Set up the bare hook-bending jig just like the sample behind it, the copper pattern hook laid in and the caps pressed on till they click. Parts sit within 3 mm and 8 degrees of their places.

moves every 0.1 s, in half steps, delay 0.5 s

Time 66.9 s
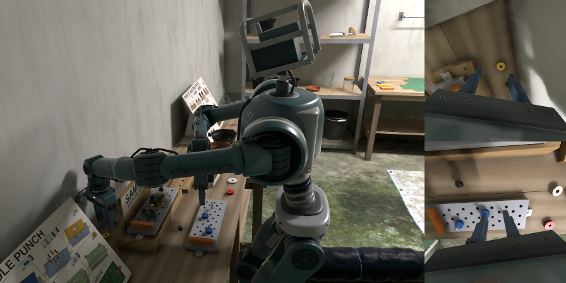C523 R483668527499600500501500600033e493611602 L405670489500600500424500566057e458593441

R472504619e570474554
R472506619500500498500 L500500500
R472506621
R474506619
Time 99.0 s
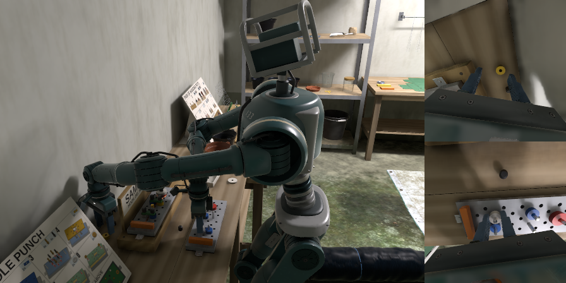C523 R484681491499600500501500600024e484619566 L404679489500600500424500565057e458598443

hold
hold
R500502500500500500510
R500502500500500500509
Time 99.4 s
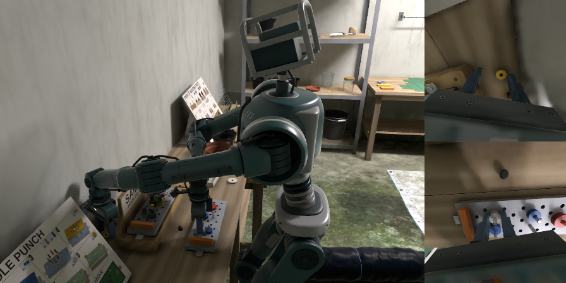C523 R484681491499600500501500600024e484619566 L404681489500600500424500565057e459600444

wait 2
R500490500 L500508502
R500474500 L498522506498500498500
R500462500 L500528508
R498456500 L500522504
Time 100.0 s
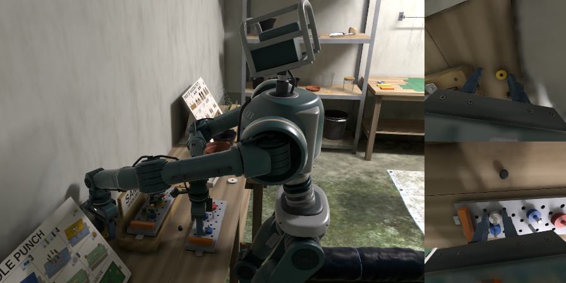C523 R484681491499600500501500600033e484619566 L404681489500600500424500565057e459600444

R496460506500494500500 L500514500
R491468520500486500500
R482478545500470498500
R469486575500448498500
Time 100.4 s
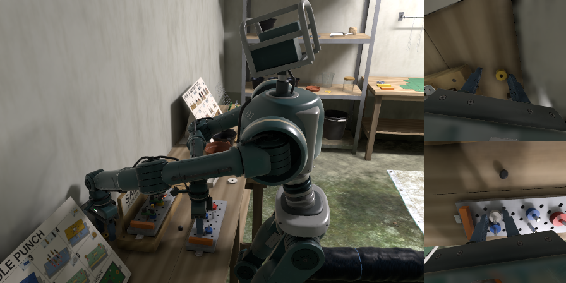C523 R484677491499600500501500600033e484617566 L404684489501600499424501565057e459602447

R459492595500432500500
R456494605500428500500
R456496607500426498500
R456500607500426498500e529466589
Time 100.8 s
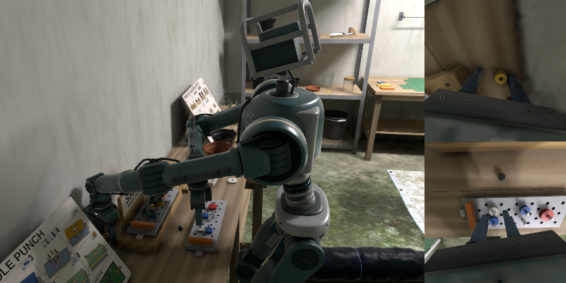C523 R483670494499600500494500600033e483613571 L404687490501600499424501565057e459604448

R456502607500424500500
R458502605500424500500
R456502605500424498500
R456504607500426498500
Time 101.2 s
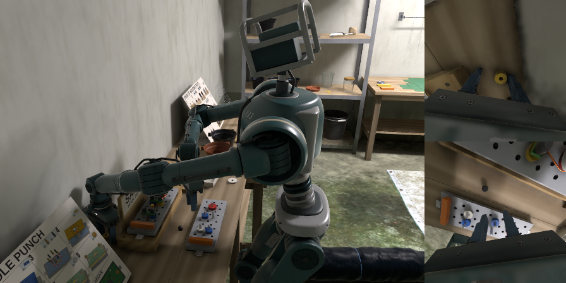C523 R473668517499600500442500581033e486607591 L404687490501600499424501565057e459604448

R456504607500426500500
R458506605500426500500
R456508605500424500500
R456510605500424500500e531488531
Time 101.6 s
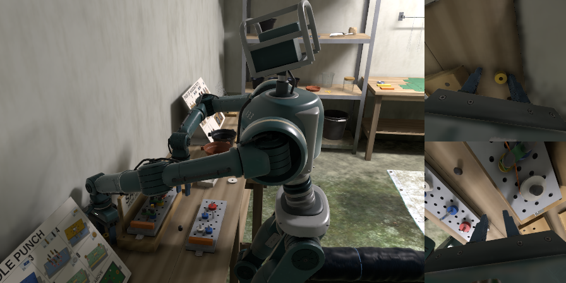C523 R463668539500600500408500538033e494601608 L404686490501600499424501565057e459604448

R456512607500424500500e525486525
R456512607500424500500 L500500500
R458512607500424500500
R456512605500424500500
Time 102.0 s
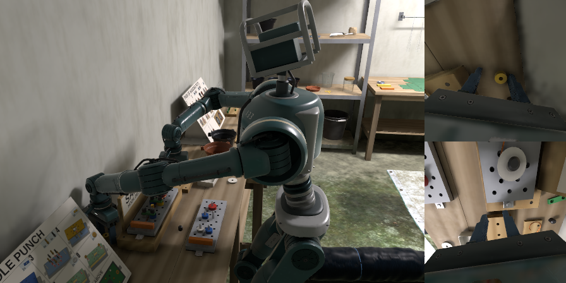C523 R455669559500600500400500491033e502599618 L404686490501600499424501565057e459604448

R461514595500432500500
R467512579500442502500
R476510559500456502500
R485508538500472500500
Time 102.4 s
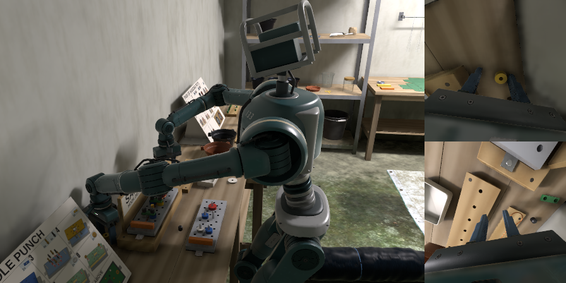C523 R445671582501600500420500440033e507598622 L404687490501600499424501565057e459604448

R491506520500484500500
hold
hold
R500500500
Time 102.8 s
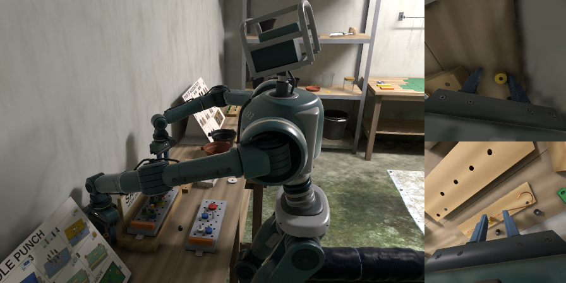C523 R436674602500600500458500409033e507600622 L404686490501600499424501565057e459604448

hold
hold
L500500500500500500460
L500500500500500500460
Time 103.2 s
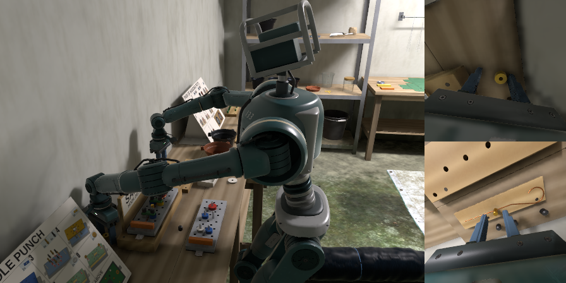C523 R435675604500600500465500406033e506600621 L404686490501600499424501565057e459604448

L500500500500500500460
L500500500500500500460
L500500500500500500467
hold
hold
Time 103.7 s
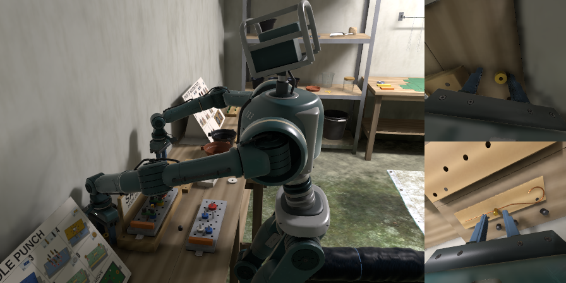C523 R435675605500600500465500406033e506600621 L404686490501600499424501565047e459604448

hold
L500494500
L500482500
L500468500
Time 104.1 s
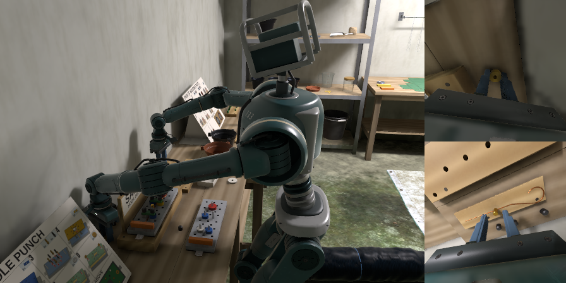C523 R435675605500600500465500406033e506600621 L404686490501600499424501565023e459604448

L500460500
L500454500
L500452500
L500450500
L500446500
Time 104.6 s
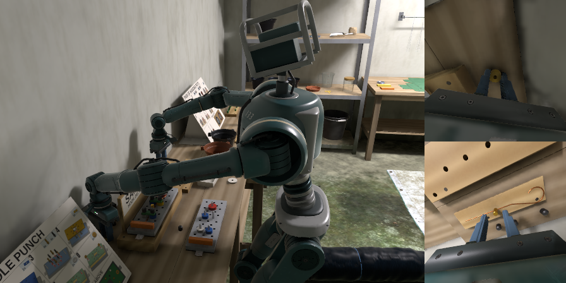C523 R435675605500600500465500406033e506600621 L404684490500600499424501565023e459601446

L500436502
L500426500
L500418500
L500416500
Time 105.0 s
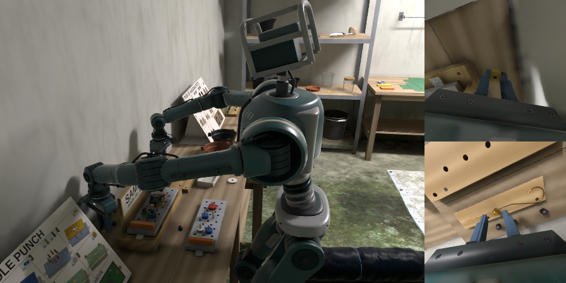C523 R435675605500600500465500406033e506600621 L404674490500600499424501565023e458596443

L508420502500502500500
L524428505500506500500
L552446512500514500500e511458466
L583466519500524500500e513460458
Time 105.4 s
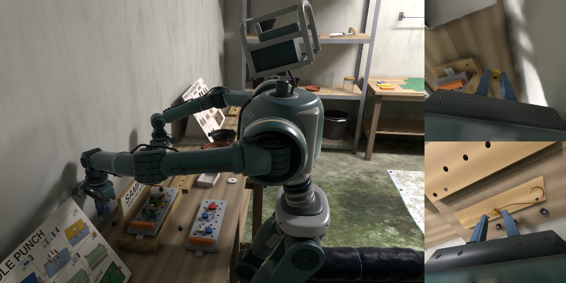C523 R435675605500600500465500406033e506600621 L404660490500600499424501565023e458587441

L607488524500530498500
L617506526500532498500
L621518526500534498500
L621528526500534498500
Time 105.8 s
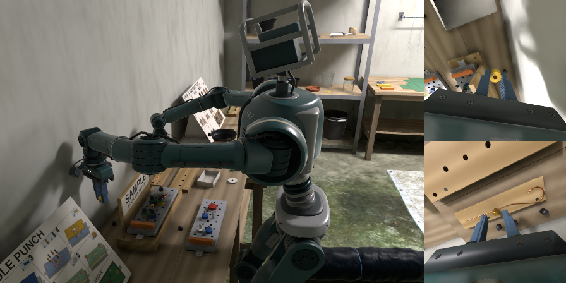C523 R435675605500600500465500406033e506600621 L407643491500600499426500567023e460579436

L621536526500532498500
L621542528500532498500e496506510
L621544528500532498500e493504524
L621546526500534498500e489514532
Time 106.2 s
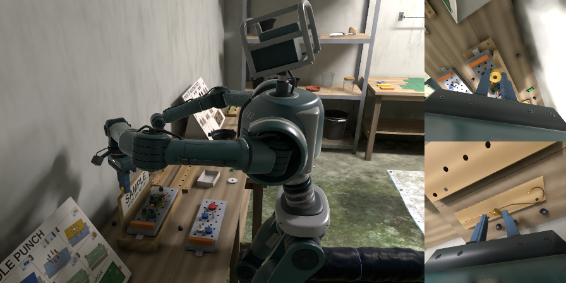C523 R435675604500600500465500406033e506600621 L430641496499600499443500582023e462575428

L621548526500534498500e486520546
L621548528500532500500
L609546524500530500500
L591546519500526498500
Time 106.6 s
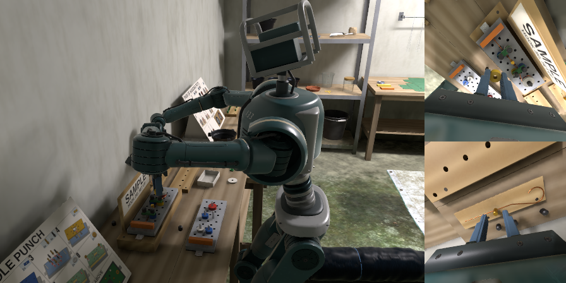C523 R435675604500600500465500406033e506600621 L459650502500600499467501594023e461576430

L568544514502518498500
L544542509502512500500
L524536505500506500500
L510530502
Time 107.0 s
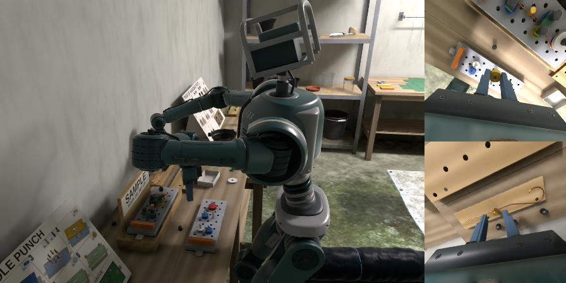C523 R435675604500600500465500406033e506600621 L482659507499600499488501599023e458581442

L502520500
L500510500
hold
hold
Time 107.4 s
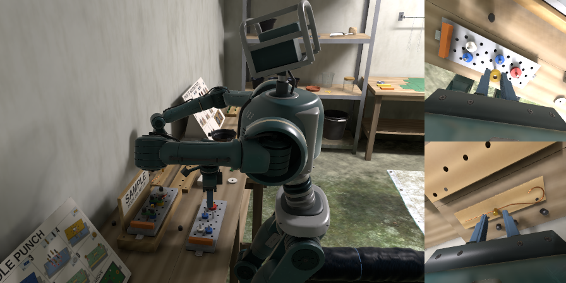C523 R435675605500600500465500406033e506600621 L495669510500600499501501600023e458587451

hold
hold
R500518500500498500496 L500504498
R498534498 L502508498
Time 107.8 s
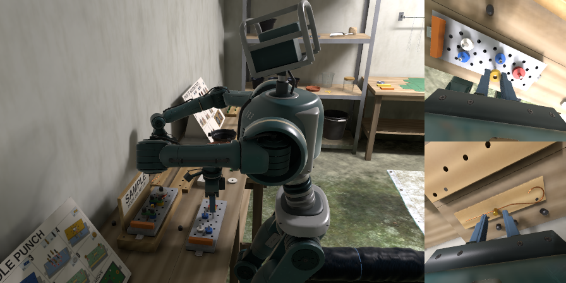C523 R435675605500600500465500406033e506600621 L495672510500600499501501600023e458589452

R498534498 L502512500
R500520500502500500500 L500516502
R500510500 L500524500
L500532500
L500532500
L500526500
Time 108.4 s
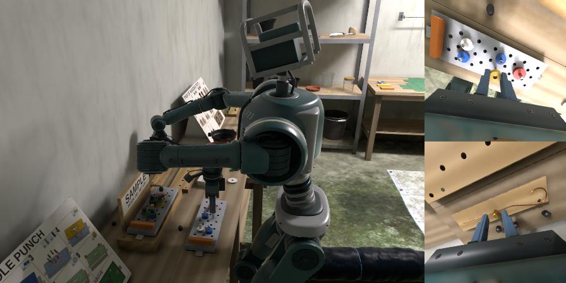C523 R435680604500600500465500406029e505603620 L496673510500600499501501600023e458590452

L500514498
hold
L502502500
hold
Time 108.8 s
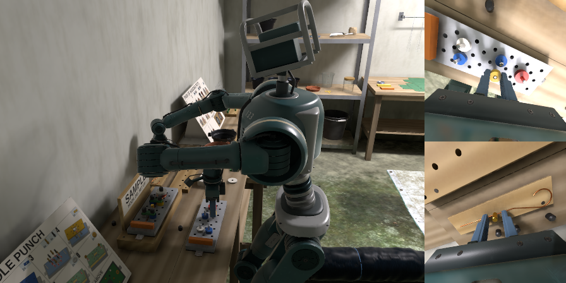C523 R435681604500600501465501406029e505603619 L496679510500600499501501600023e458594453

R500500500500500500471 L500502500500500500511
hold
hold
hold
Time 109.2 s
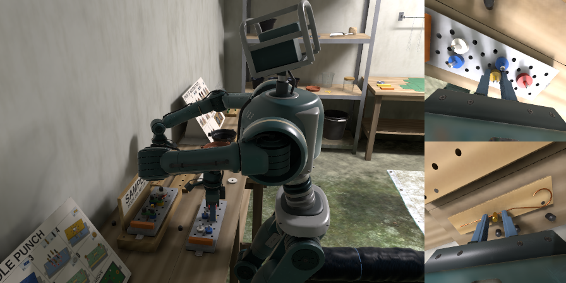C523 R435681604500600501465501406029e505603619 L496682510500600499501501600023e458596453

hold
hold
R500498500 L500496502
R500490500e500488502 L500482502
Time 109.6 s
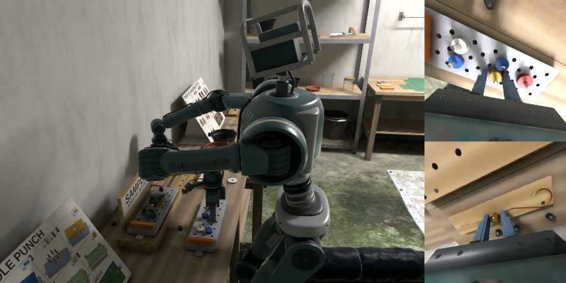C523 R435681604500600501465501406015e505603619 L496682510500600499501501600034e458596453

R502480498500502500500 L500466500
R506472490500510500500 L500458498
R513470474500522500500 L498456498
R524472451502542500500 L490464490500502500500
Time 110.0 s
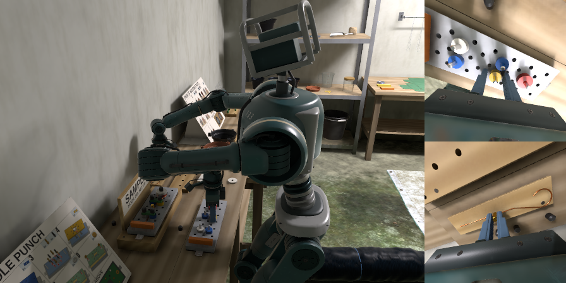C523 R435681604500600500465500406010e505603620 L496682510500600499501501600034e458596453

R536474429502560498500 L481474473500504500500
R543476415502572498500 L462482449500506500500e504466434
R545478413502576498500 L446488426500508500500
R545480411502576498500e490488494 L437492416500508498500
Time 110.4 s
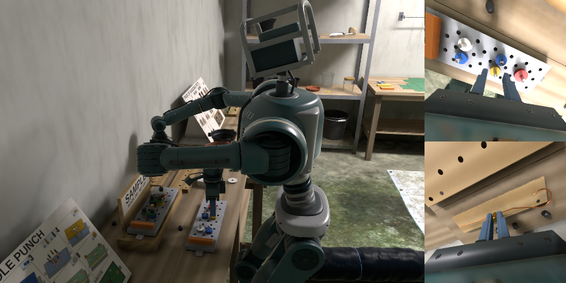C523 R436676602500600501458500409010e506600621 L496673510500600499501501600034e458590452

R545480411502576496500 L435496412500508498500
R545482411502578496500 L431498410500508500500
R545484411500578498500 L433500410500510500500
R545486411500576498500 L433500410498510500500
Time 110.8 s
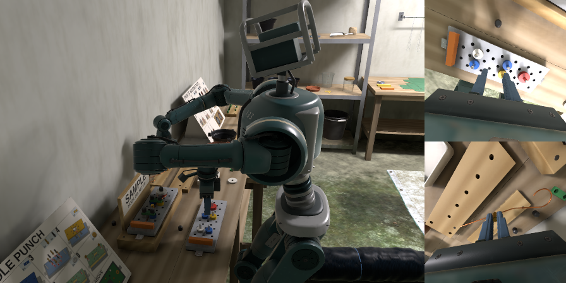C523 R445671585501600502420502440010e507598623 L488669500499600499505501600034e459584438

R545488411500576496500e475498477 L435500414498510502500
R545490411500576496500 L445500424500508500500e550514432
R545492411500576498500 L456500438500506500500e542516447
R545494411498576498500 L469502459e525510471
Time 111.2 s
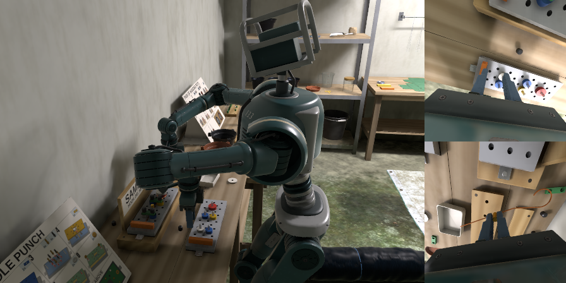C523 R455667567503600501400504492010e504597620 L474668481501600500512500599034e467581413

R543496411498578498500 L481500477498502502500
R543500411498578498500 L490500490
R545500409498576498500
R543500411498576498500 L500500500500500500500
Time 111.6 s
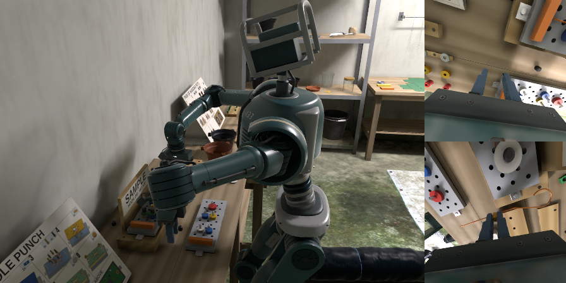C523 R465665548505600499411505546010e498597614 L462668464501600501517499598034e478582397

R543500411498576500500
R543502411498578500500 L500500500
R543502415498574500500
R537504425498566500500
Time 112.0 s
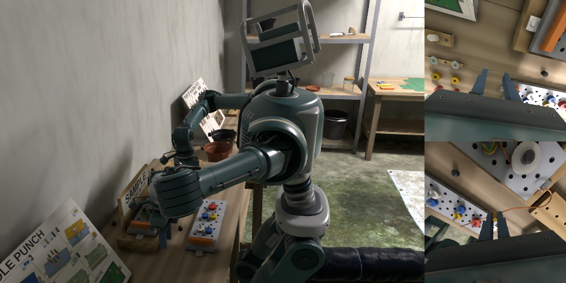C523 R475665529505600494450508586010e492602605 L459668461500600500518500598034e480582396

R528506441498552500500e486518447
R519510461498536500500
R513512476498522500500
R506518488
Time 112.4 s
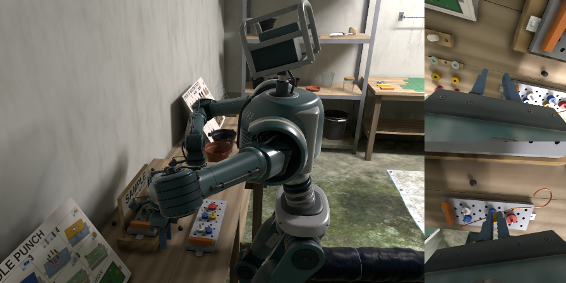C523 R485665510501600491504509600010e486608591 L459668461500600500518500598034e480582396

R502522496
R500524500500500500500
R500522502
R500514502
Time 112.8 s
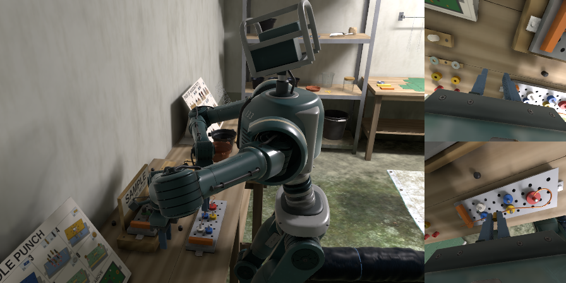C523 R490667501498599489532511594010e484611582 L459668461500600500518500598034e480582396

hold
hold
hold
hold
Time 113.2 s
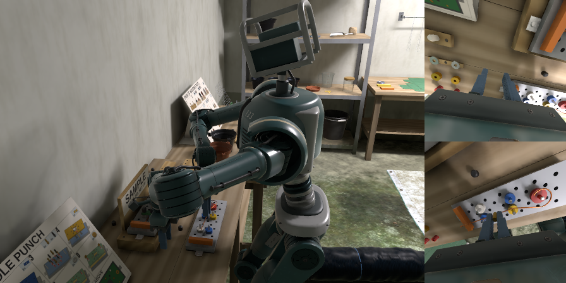C523 R490672500498599489533511594010e485614581 L459668461500600500518500598034e480582396

R500502502500502502500
R500504502
R500506500500500502500
R500506500
R500506498
R498506498
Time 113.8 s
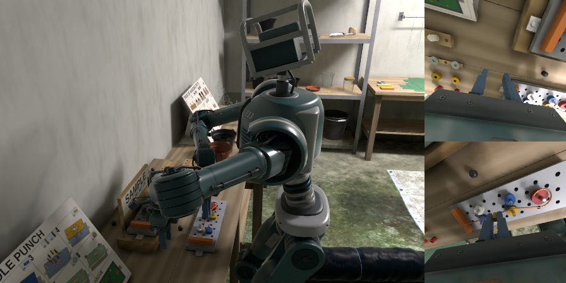C523 R490672500498599489533511594010e485615582 L459668461500600500518500598034e480582396

R498506498
R500508500502500500500
R502510500504500498500
R502512500506500498500
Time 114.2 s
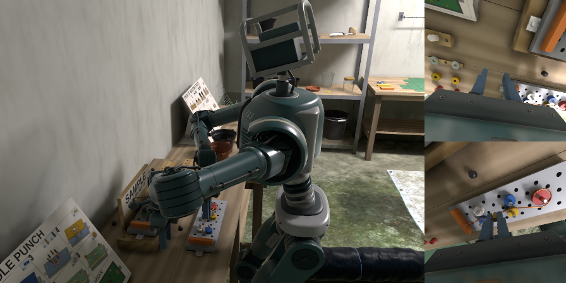C523 R490674500497599489533511594010e485615581 L459668461500600500518500598034e480582396

R500514500508500498500
R500516500510500498500
R500514500510500498500
R500512498508500498500
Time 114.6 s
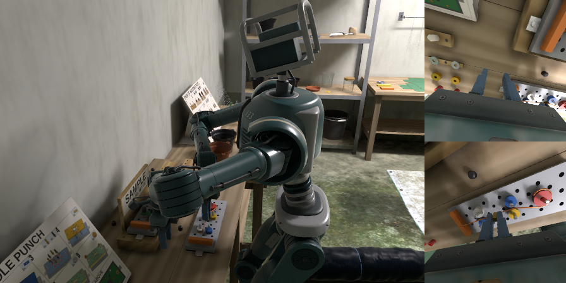C523 R490675500497600490533510594010e485616580 L459668461500600500518500598034e480582396

hold
hold
R500502500
hold
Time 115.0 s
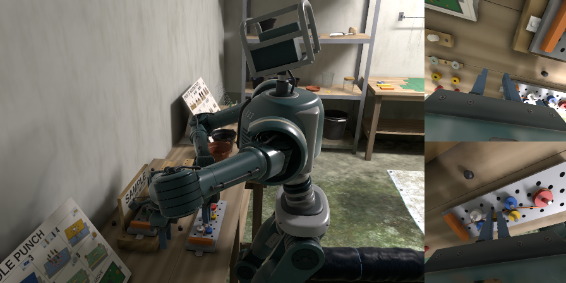C523 R490678500499600497533503594010e485617577 L459668461500600500518500598034e480582396

R500502500500500500521
hold
hold
hold
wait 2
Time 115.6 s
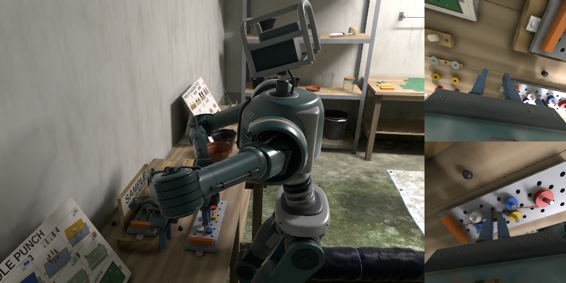C523 R490679500499600499534501594012e485617575 L459668461500600500518500598034e480582396

R500498500
R500486500
R500472500
R500464500
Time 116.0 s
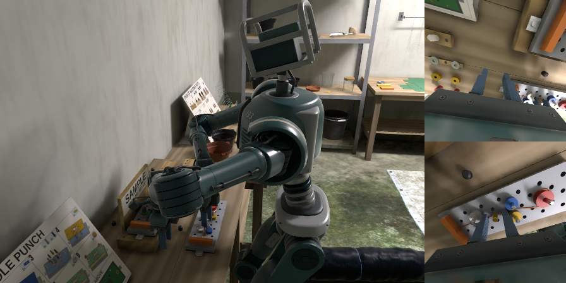C523 R490679500499600499534501594031e485617575 L459668461500600500518500598034e480582396

R500464502e492476502
R505470516500498498500
R511480536500496498500
R524490571498492496500
R535496601498488492500
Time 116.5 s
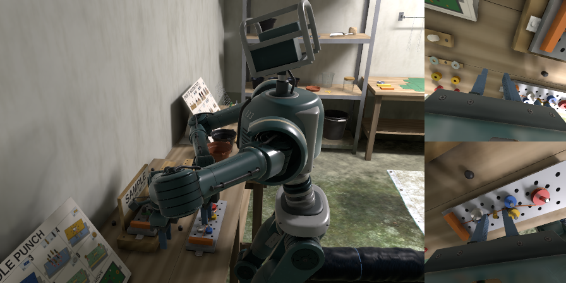C523 R490674500499600499533501594031e484615575 L459668461500600500518500598034e480582396

R540502619498486490500
R542504625498486490500
R544508628498486490500e580476625
R546512628498484488500e594470617
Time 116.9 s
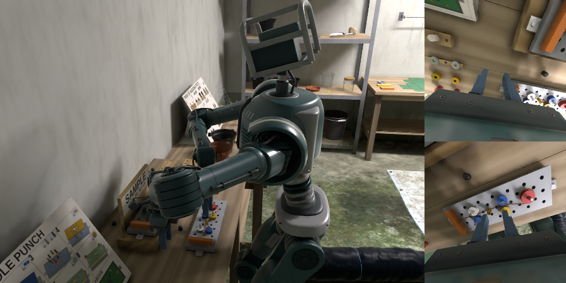C523 R492670508500600499530501595031e485611584 L459668461500600500518500598034e480582396

R546514628498484488500
R544516628500486490500
R544518628500486490500
R542520623500486490500
